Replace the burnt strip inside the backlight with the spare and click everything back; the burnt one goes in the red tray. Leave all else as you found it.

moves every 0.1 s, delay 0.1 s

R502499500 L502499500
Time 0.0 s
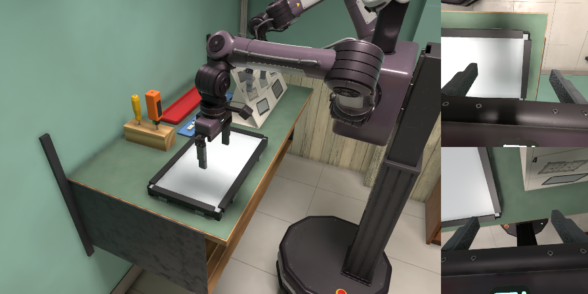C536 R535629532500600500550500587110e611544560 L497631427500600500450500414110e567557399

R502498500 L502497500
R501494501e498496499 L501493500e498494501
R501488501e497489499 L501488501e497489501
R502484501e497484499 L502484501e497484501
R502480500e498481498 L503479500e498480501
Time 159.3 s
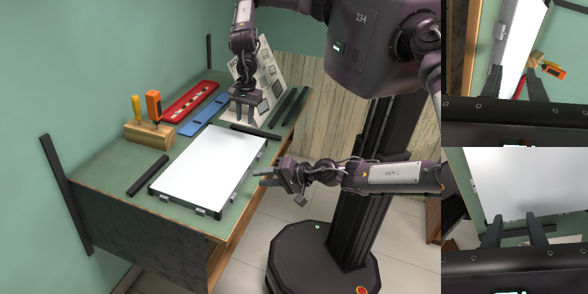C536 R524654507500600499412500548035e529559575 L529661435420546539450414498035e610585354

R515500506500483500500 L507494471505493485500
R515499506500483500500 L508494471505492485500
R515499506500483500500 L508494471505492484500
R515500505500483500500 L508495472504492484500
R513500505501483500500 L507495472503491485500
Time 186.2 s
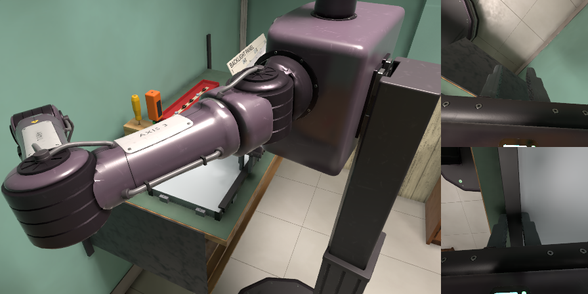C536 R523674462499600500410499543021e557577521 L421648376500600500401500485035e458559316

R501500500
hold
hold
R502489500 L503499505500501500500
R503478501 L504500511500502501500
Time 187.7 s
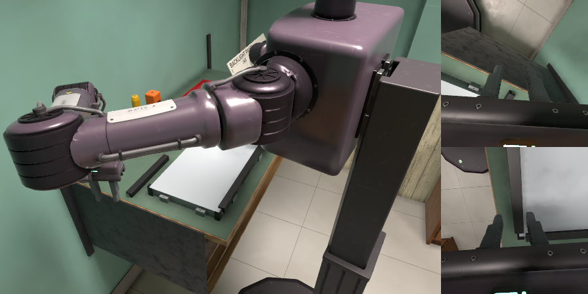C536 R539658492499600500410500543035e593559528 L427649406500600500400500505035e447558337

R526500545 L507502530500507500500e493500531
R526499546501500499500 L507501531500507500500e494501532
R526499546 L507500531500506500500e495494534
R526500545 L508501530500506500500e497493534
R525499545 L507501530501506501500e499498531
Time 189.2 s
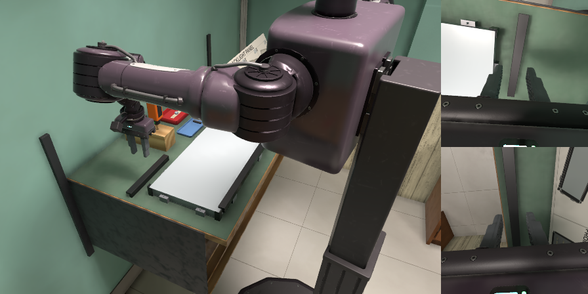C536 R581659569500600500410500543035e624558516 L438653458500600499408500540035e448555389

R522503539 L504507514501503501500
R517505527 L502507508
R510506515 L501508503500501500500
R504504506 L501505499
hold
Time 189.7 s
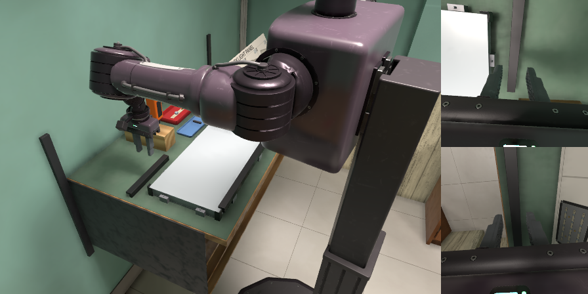C536 R590662586500600500410500543035e614559522 L439657465500600499410500544035e452558397

hold
hold
hold
hold
R500499497 L500499498
R500498496 L500499497
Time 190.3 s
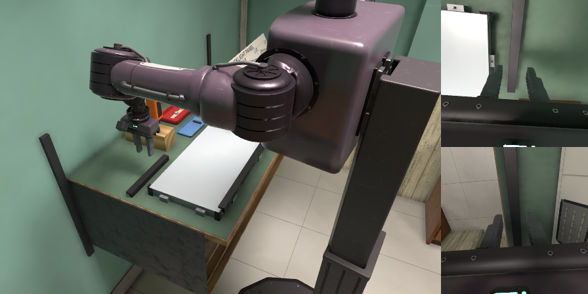C536 R590662586500600500410500543035e613559522 L439657465499600500410500544035e452559397

hold
hold
hold
R500505498 L500507498
R500513498 L500516498500500499500
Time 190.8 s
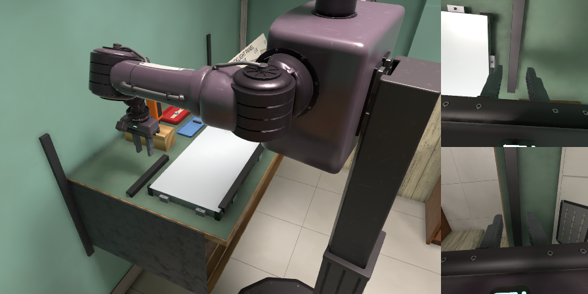C536 R590662585500600500410500543035e614559522 L439658465499600500410500544035e452558397

R500520499 L500526498
R500525499500501500500 L500533498
R500526498 L501533499
R500522498 L501529498
R501516498 L501522498
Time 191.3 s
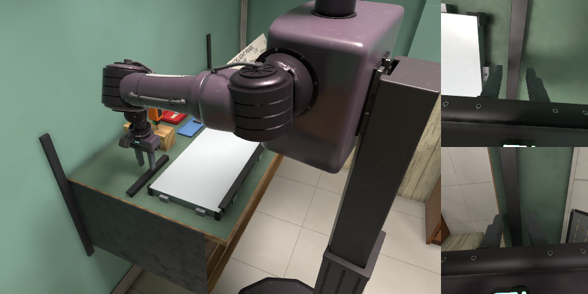C536 R590674586500600500410500544035e608563524 L439672464501600499410501544035e455567400

R501511497 L501515498
R500505497 L501507498
R500501498
hold
hold
hold
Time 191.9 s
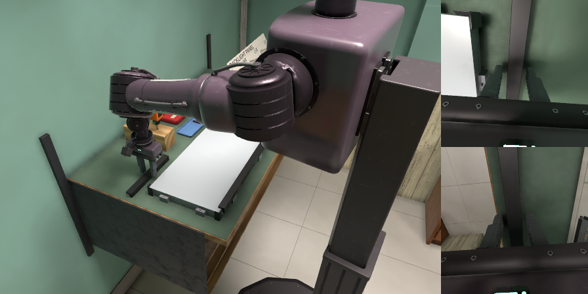C536 R590680585500600500410500544035e605566524 L439680464500600499410501544035e457572402

hold
R500497499
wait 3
R501499498500500500465 L500499498501500500465
hold
hold
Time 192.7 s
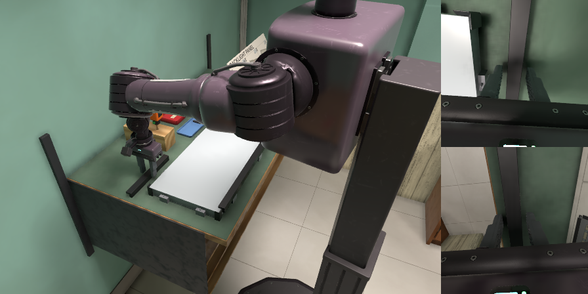C536 R590680586500600500410500544035e605566524 L439680464500600500410500544035e456572402

R500498498
hold
hold
hold
hold
R500488498 L501492498e500493503
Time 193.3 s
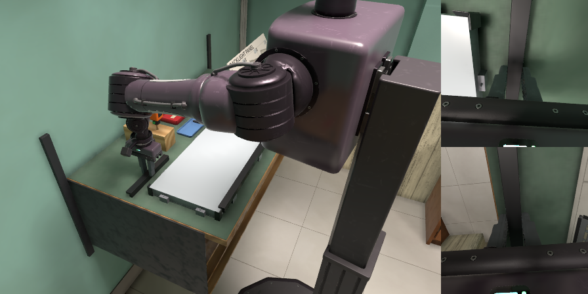C536 R590680585500600500410500544021e605566524 L439680464500600500410500544021e456572402

R500477497 L501483498
R499471496 L501474497
R497469493500501500500 L502469496500502500500
R491472486500503500500 L504473494500505500500
R484477479500505501500 L506480492500507500500
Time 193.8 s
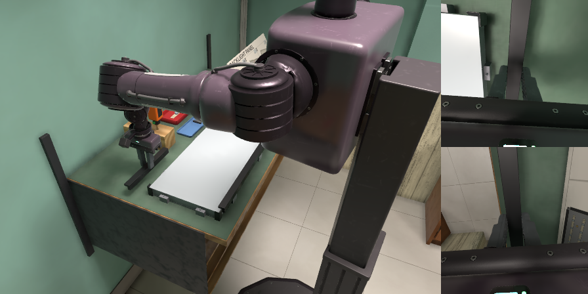C536 R589668584500600500411500545021e612561522 L439669464500600500411500545021e453565399

R476481471500507501500 L508486490500510500500
R471484465499508500500 L509491488500513500500
R468487461499509500500 L510495487500514500500
R467489460500509501500 L510498488500514500500
R467490460500509501500 L510498488500514500500
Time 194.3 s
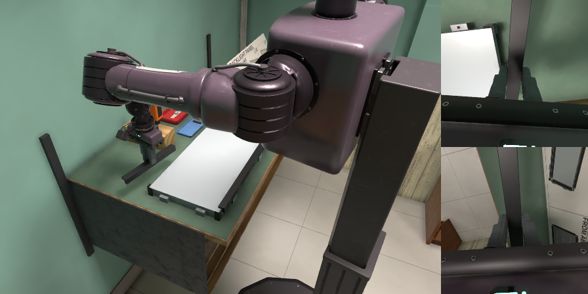C536 R578659571500600500416499555021e621558518 L443663460500600500420500561021e449559392

R467491460499510500500 L511499487500515500500
R466492460499509500500 L511500486500515500500e498492495
R465494460500507500500 L511499487500514500500
R465495462500506500500e483499510 L510499487500514500500
R464497462500505501500e477497513 L510499487500515500500
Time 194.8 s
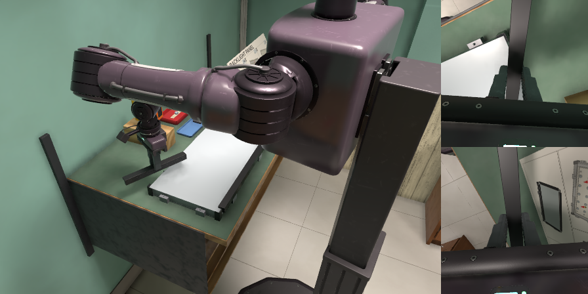C536 R557655547499600501428499570021e620559518 L449662453500600500443500582021e447555388

R462500462500503501500e472498514 L511500487500515500500
R462501463499502500500e466501515 L511500487500514500500
R463501464e462501514 L511499487500514500500
R463501464500501500500e459501512 L511499487500514500500
R462501464500502500500e455502510 L511499487500515500500
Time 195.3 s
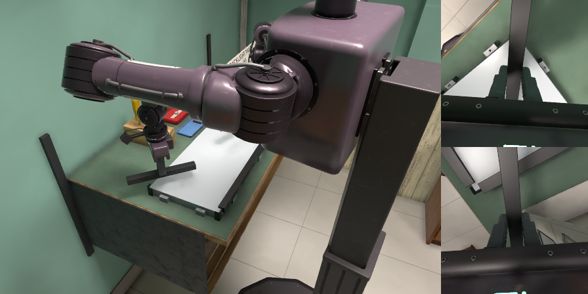C536 R536655527499600500433500574021e605558525 L455663446500600500468499595021e446552384

R463501463e454502508 L511499487500515500500
R462501464500501500500 L511499488500514500500
R462501465500501500500 L511499487500514500500
R460502466500499500500 L510499487500514500500
R458503469500497501500 L511500487500514500500e498503494
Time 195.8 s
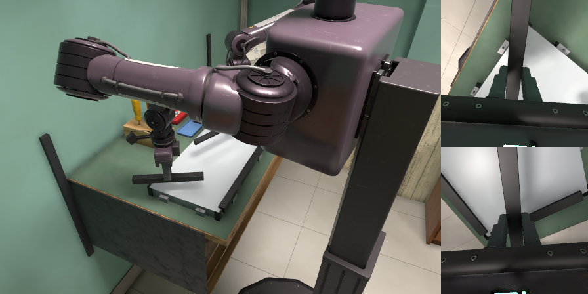C536 R515656507500600500435500576021e579559528 L461662440499600500496500600021e446549381

R456504474500493500500 L511500487500515500500e497508491
R453504479500490500500 L511500487500515500500
R452505483500488501500 L511500487500514500500
R452507487500486501500 L511500488500514501500
R453509489500484500500 L511503489500514500500
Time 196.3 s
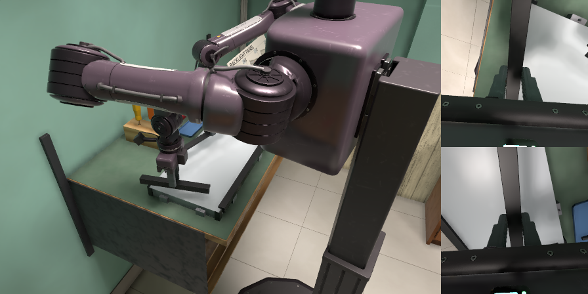C536 R489659494500600500424500565021e552562522 L466663433499600501524500597021e444550377

R456511490500485500500 L510505490500513500500e499508497
R465513492501489501500 L508510491500510500500e498515495
R476515494501492501500 L506515493500507500500e499515499
R489517497500496501500 L504515497
R498516500500499501500 L503512500
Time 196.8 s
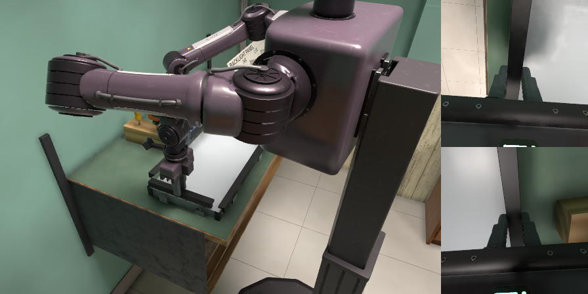C536 R468665490500600500411500546021e532566508 L470667429499600501543500590021e444554375

R502509501 L501507500
R502502500 L501502500
hold
hold
hold
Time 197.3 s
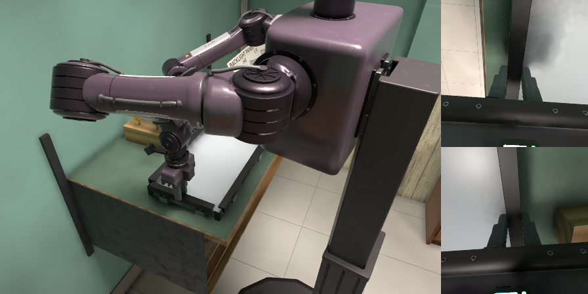C536 R466671489500600500410500544021e531569506 L471671428499600501545500590021e444557376

hold
R502500501 L502499500
L502499501
hold
R502499500
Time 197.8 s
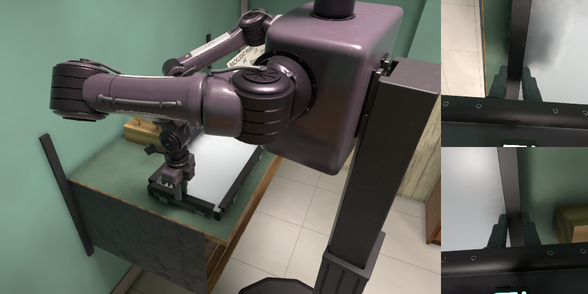C536 R466671490500600500410500544021e531569506 L471671429499600501545500590021e444557376

hold
hold
R501502499 L501502499
R501505499 L501505500
R502506500 L501506500
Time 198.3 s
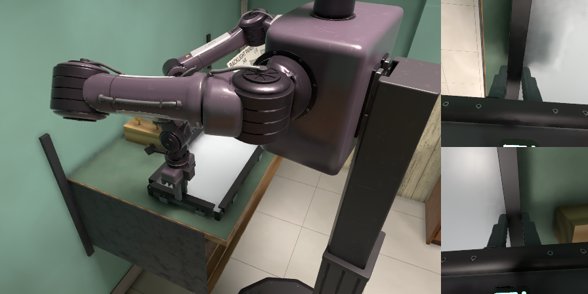C536 R466672490500600500410500544021e531569506 L471672429499600501544500590021e444557376

R502505500 L501505500e500510498
L500503499e500508498
L500501499
hold
R501499500
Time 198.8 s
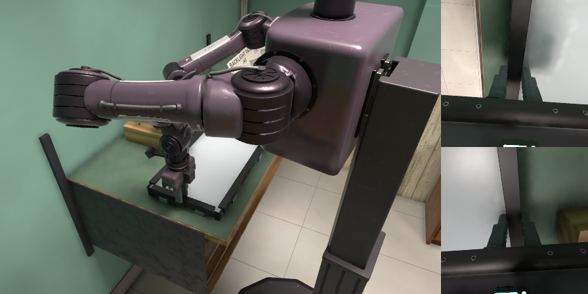C536 R467674490500600500410500544021e531571506 L471674429500600501544499590021e444560375

R501500500
R501503500 L500503499
R501505500 L500505499
R501504500 L500505499
hold
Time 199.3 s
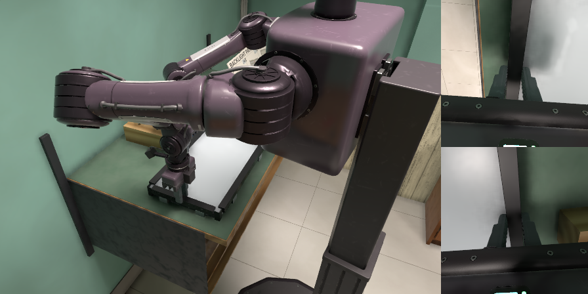C536 R467675490500600500410500544021e530571505 L471674429500600501544499590021e444560376

hold
R501502500 L500501499
R501499500 L500499499
hold
L500498499
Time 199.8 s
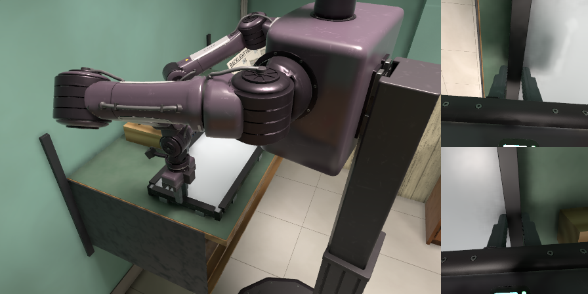C536 R466675490501600500410501544021e530571505 L471674429500600501544499590021e444560375

hold
hold
L500499499
R501500500501500501514 L500500499499500501515
Re499498498 L500500499499500501514
hold
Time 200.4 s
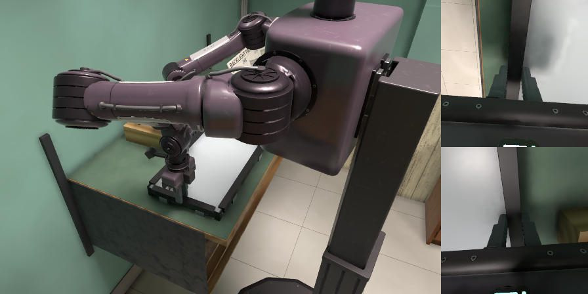C536 R466675490501600500410501544021e530571505 L471674429500600501544499590021e444560375

hold
hold
hold
hold
hold
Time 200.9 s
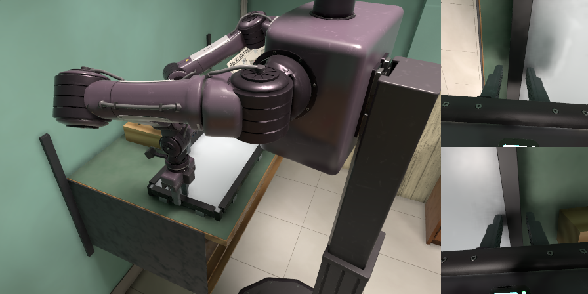C536 R466675490500600500410500544035e530570505 L471675429500600501544500590035e444560376

R501490499 L501491500
R501481499 L501481500
R503472500 L501472499
R505466501 L501466495
R510463504 L501463490
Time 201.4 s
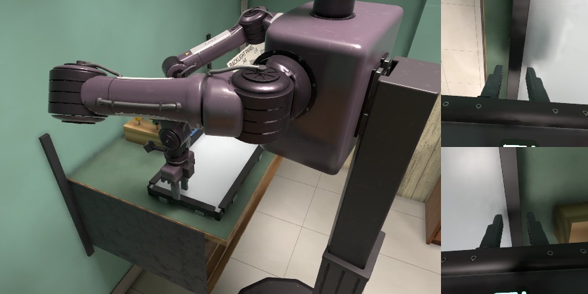C536 R467667490500600500410500544035e532566508 L471667429499600501544500590035e444556373

R515463506e511473512 L500463484
R520465508e515469513 L499466479
R522469510e518472513 L498470476
R519477508e514476508 L499477481
R514485505 L500485487
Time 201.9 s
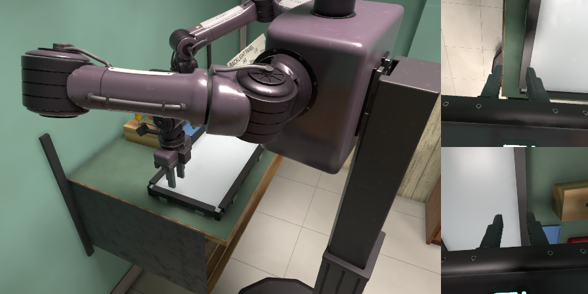C536 R473650493499600501410499544035e540552515 L470650421499600501544500590035e443545359

R507492503 L500493493
L500498498
R501500500
hold
hold
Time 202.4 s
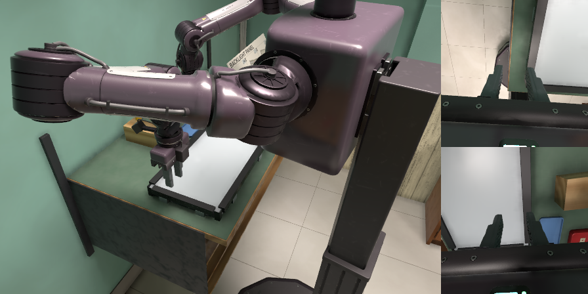C536 R478644495500600500410500544035e543548517 L470644416499600501544500590035e444543354

hold
hold
hold
hold
hold
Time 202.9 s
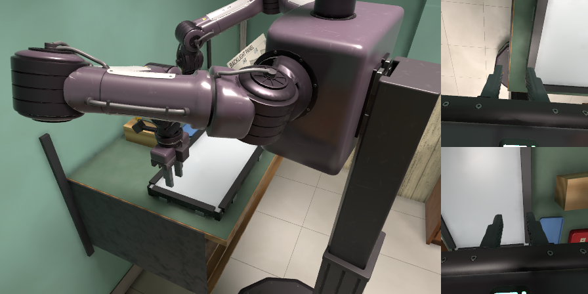C536 R478644495500600500410500544035e544548517 L470644416499600501544500590035e444543355

hold
hold
hold
hold
hold
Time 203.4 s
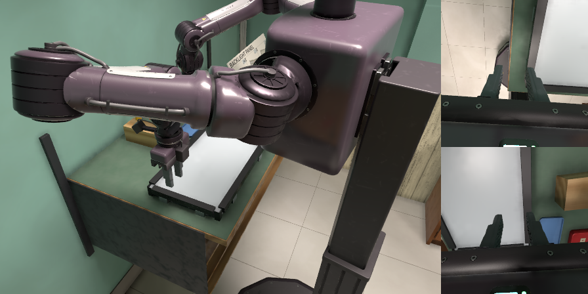C536 R478644495500600500410500544035e543548517 L470644416499600501544500590035e444543355

done
